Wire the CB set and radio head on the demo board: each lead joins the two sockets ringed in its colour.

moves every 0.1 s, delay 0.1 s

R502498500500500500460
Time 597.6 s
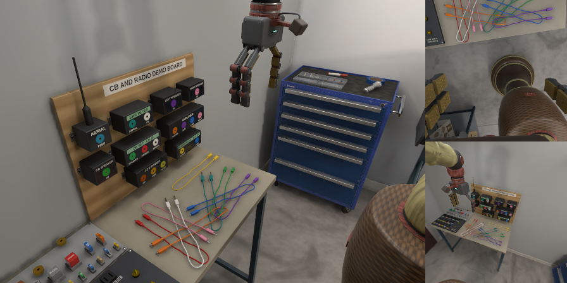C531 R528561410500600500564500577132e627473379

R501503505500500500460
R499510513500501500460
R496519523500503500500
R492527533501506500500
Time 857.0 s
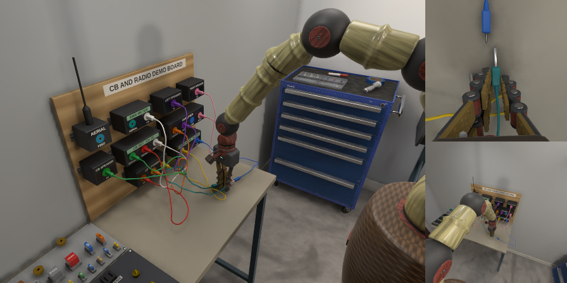C531 R513678464500600502570501429012e570528425

R504484499
R505473498
R506465496
R506455494
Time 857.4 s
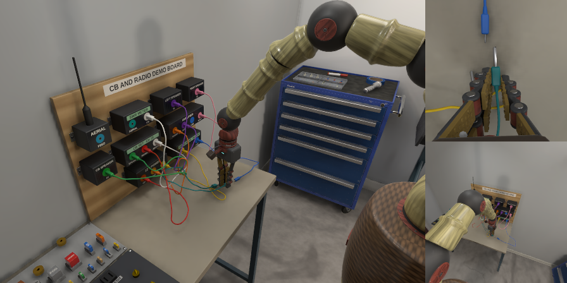C531 R514671464499600502570502429012e572523424

R506449491
R503445486
R500444481
R496444476
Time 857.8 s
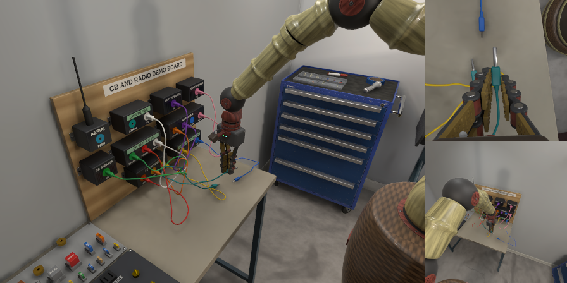C531 R516648458499600502570502429012e581506415

R494445472
R493447470499496499500
R492447470499491500500
R489450471500481500500
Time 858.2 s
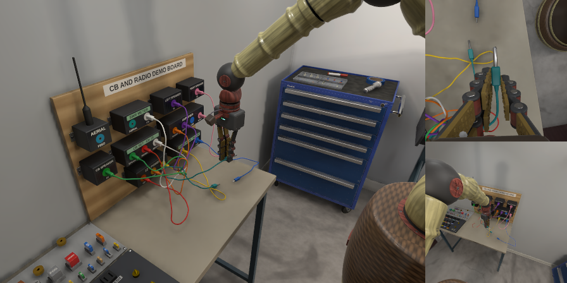C531 R512626446499600502574502433012e589495404

R485454471501471501500
R477461472501465501500
R469467472501462501500
R462474473502462501500
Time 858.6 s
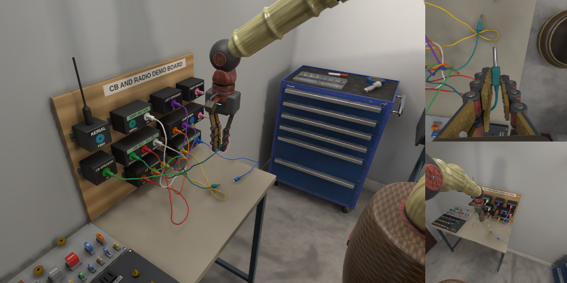C531 R503610435497600504596504472012e591490396

R460477473503463501500
R460477473503463501500
R460477473503463501500
R460478474503463501500
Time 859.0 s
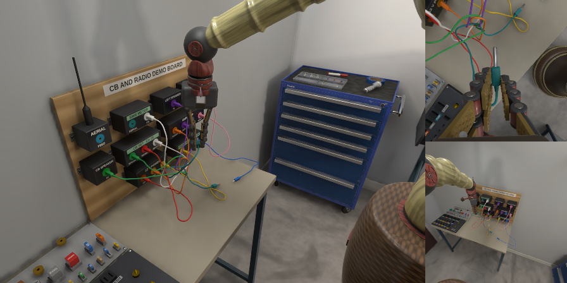C531 R486601424494600506597504525012e584492392

R459480475503463501500
R456483478504463501500
R453487481504465501500
R449492486504471501500
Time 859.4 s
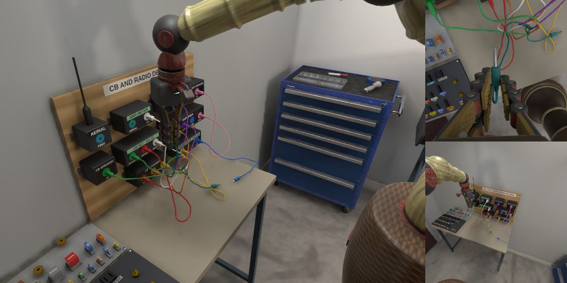C531 R467595414491599507572502570012e574498389

R446497490503478501500
R446503495501487501500
R449507500
R458506508
